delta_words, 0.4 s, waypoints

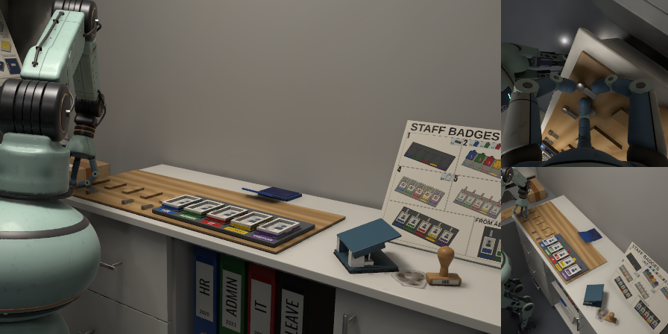R -505 461 1665, -12 92 -38, 60 37 71, 26, tips 0 -22 131, 17 10 131, -18 10 131. Base. Camera 477, 0 23 97, 100 -2 0

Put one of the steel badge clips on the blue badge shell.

R down 2 near 1 tipaway 0 close 8t500503500i498499500m502499500
